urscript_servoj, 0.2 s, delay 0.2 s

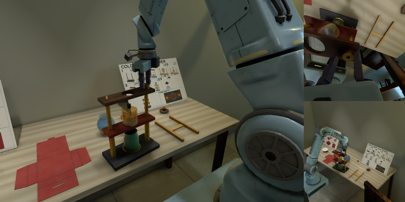R joints -5 27 -13 108 -7 54 119, 534 -35 278, 1 0 -100, 57 -82 1, 41. Torso joints 559. Camera -17 282 477, 78 -48 -40, -52 -85 -1
servoj([-0.0926, 0.4660, -0.2204, 1.8791, -0.1136, 0.9377, 2.0855])
rq_move(109)
set_torso([0.559])

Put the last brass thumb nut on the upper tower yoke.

servoj([-0.0135, 0.4844, -0.1402, 1.7069, -0.2284, 1.1189, 1.7028])
rq_move(79)
